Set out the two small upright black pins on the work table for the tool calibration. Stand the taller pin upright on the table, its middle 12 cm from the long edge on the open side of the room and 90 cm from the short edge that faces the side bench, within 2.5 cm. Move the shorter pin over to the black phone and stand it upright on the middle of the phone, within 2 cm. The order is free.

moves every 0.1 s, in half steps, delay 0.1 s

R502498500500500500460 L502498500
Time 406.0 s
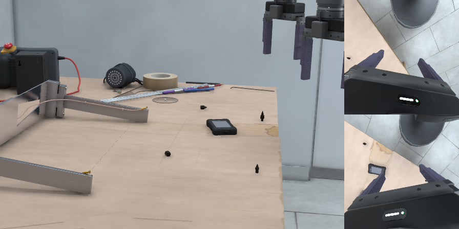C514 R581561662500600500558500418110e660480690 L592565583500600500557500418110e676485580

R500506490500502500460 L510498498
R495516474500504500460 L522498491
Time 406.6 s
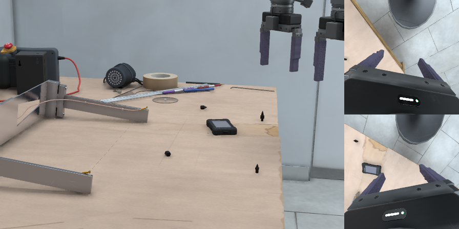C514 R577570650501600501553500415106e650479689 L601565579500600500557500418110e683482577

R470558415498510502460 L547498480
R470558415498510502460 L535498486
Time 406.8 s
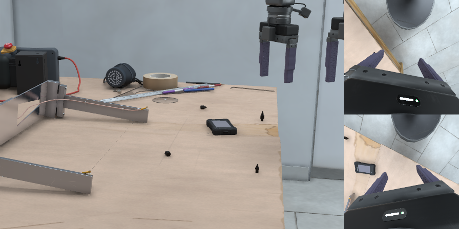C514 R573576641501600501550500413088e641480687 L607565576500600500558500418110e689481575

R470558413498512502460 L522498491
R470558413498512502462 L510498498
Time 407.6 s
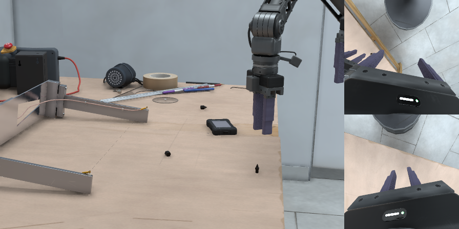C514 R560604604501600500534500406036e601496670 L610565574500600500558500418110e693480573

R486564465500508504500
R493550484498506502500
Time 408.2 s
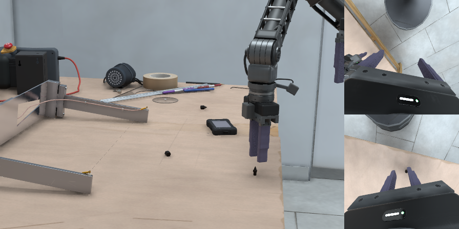C514 R557618598500600500529500404036e593505660 L610565574500600500558500418110e693480573

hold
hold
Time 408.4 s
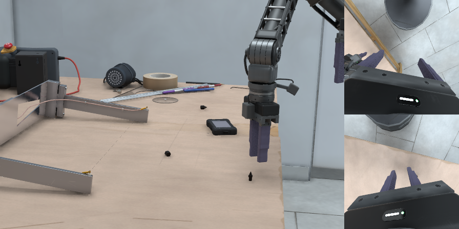C514 R557618598500600500529500404036e593505660 L610565574500600500558500418110e693480573

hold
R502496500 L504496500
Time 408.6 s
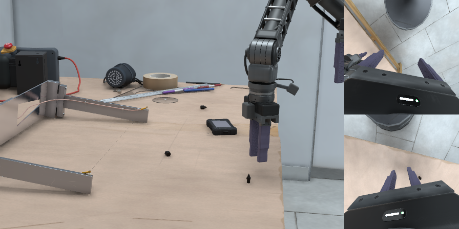C514 R557618598500600500529500404036e593505660 L610565574500600500558500418110e693480573

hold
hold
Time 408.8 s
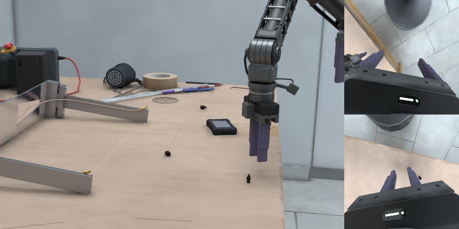C514 R557618598500600500529500404036e594505660 L610565574500600500558500418110e693480573

hold
R493498482500504500500
R484498461500508500500
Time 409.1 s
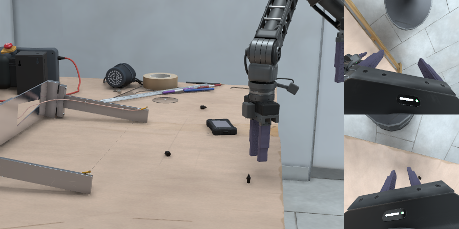C514 R557618598500600500529500404036e594505660 L610565574500600500558500418110e693480573

R477500439500512500500 L502500500
R471500429500514502500e482544447
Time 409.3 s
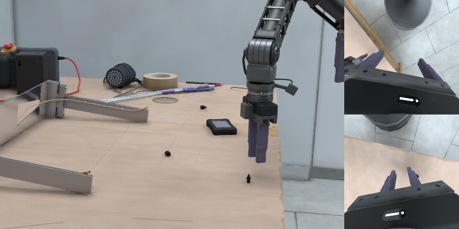C514 R555618594500600500526500403036e592507657 L610565574500600500558500418110e693480573

R475500439500512502500
R484500459500508502500
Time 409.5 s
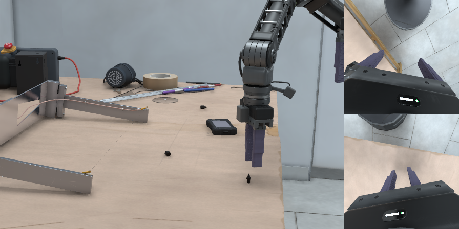C514 R552618586500600500521500402036e590512651 L610565574500600500558500418110e693480573

R493500480
R498498494
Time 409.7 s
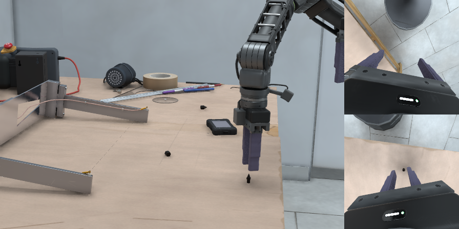C514 R550618581500600501517501402036e589515647 L610565574500600500558500418110e693480573

R500498500
hold
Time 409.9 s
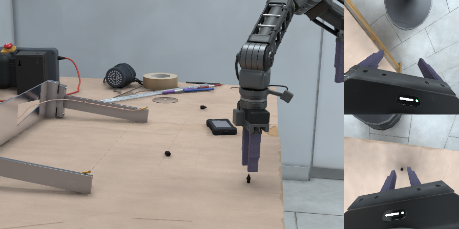C514 R549618580500600500517501401036e589516647 L610565574500600500558500418110e693480573

R502500500
R500510500
R500520500500502498500
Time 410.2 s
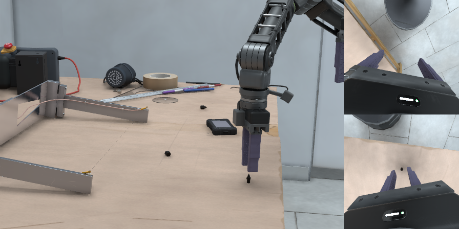C514 R549618580499600500517500401036e589515647 L610565574500600500558500418110e693480573

R500526500
R502526500498500500500
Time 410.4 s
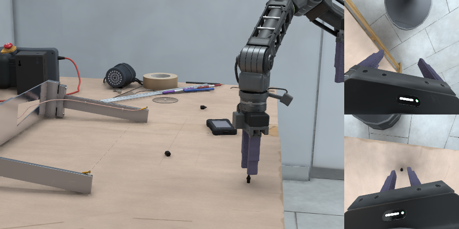C514 R549620580500600500517500401036e589517646 L610565574500600500558500418110e693480573

R502522500
R502516500
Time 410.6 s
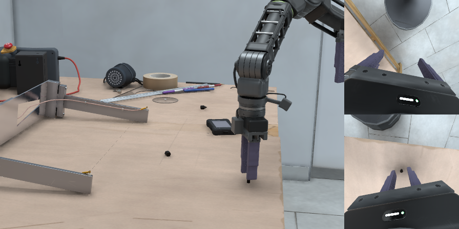C514 R549624580500600500516500401036e588518646 L610565574500600500558500418110e693480573

R502508500
hold
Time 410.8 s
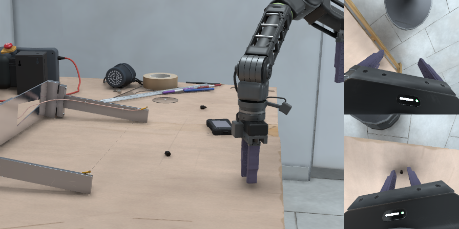C514 R549626580500600500517500401036e588519645 L610565574500600500558500418110e693480573

hold
R500498500500500500464
hold
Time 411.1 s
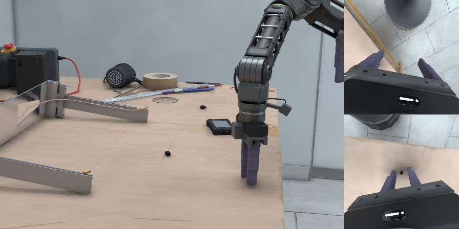C514 R549626580500600500517500401036e588519645 L610565574500600500558500418110e693480573

hold
hold
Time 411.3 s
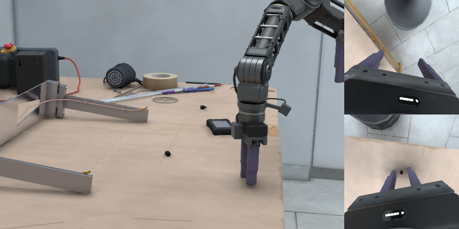C514 R549626580500600500517500401036e588519645 L610565574500600500558500418110e693480573

hold
hold
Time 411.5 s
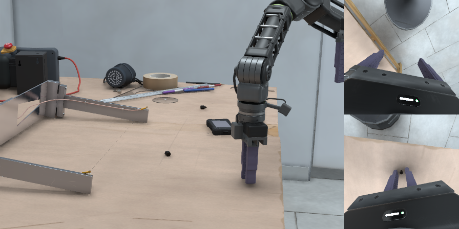C514 R549626580500600500517500401019e588519645 L610565574500600500558500418110e693480573

hold
hold
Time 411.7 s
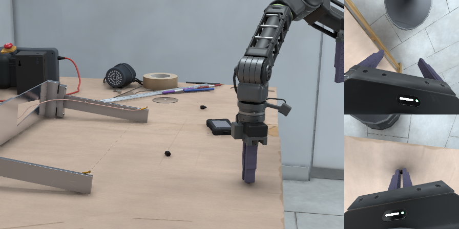C514 R549626580500600500517500401009e588519645 L610565574500600500558500418110e693480573

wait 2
R502480502
R502460504
